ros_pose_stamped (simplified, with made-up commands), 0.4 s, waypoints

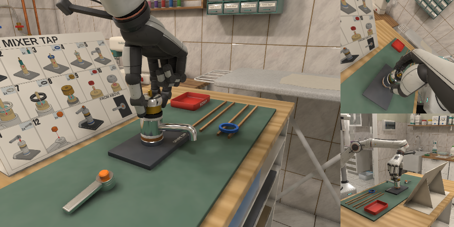R 602 357 120, 0 0 -100, 34 -94 0, 53, tips 22 29 177, 33 103 178, 9 104 178, -14 57 93, -31 56 84. Camera 182 697 296, 68 -65 -35, -69 -72 -2
pose: {position: {x: 0.6023, y: 0.3575, z: 0.1201}, orientation: {x: 0.985, y: 0.170, z: 0.001, w: 0.002}}
gripper: {position: 0.0529}
thumb: {thumb_x: 0.0216, thumb_y: 0.0292, thumb_z: 0.1767}
index: {index_x: 0.0334, index_y: 0.1033, index_z: 0.1781}
middle: {middle_x: 0.0090, middle_y: 0.1035, middle_z: 0.1779}
ring: {ring_x: -0.0138, ring_y: 0.0568, ring_z: 0.0932}
little: {little_x: -0.0307, little_y: 0.0558, little_z: 0.0842}

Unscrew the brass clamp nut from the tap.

pose: {position: {x: 0.6020, y: 0.3575, z: 0.1196}, orientation: {x: 0.983, y: 0.181, z: -0.002, w: 0.001}}
gripper: {position: 0.0414}
thumb: {thumb_x: 0.0216, thumb_y: 0.0342, thumb_z: 0.1767}
index: {index_x: 0.0334, index_y: 0.0959, index_z: 0.1781}
middle: {middle_x: 0.0090, middle_y: 0.0962, middle_z: 0.1779}
ring: {ring_x: -0.0138, ring_y: 0.0569, ring_z: 0.0930}
little: {little_x: -0.0300, little_y: 0.0557, little_z: 0.0838}
